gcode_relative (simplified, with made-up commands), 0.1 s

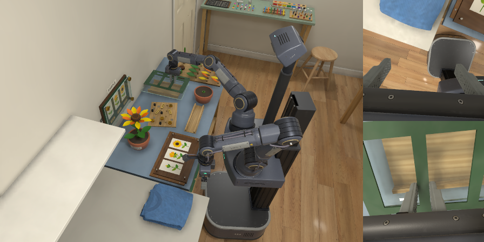R 522 -625 71, 0 0 -100, 96 -29 0, 19. L 322 319 254, 0 0 -100, 0 -100 0, 110. Base. Camera 418 1011 1335, 1 -69 -72, -100 -4 2

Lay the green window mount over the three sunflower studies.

T1 G91 G1 X-2.6 Y19.4 Z9.4 A-0.1 B0.0 C-2.5 S11.6
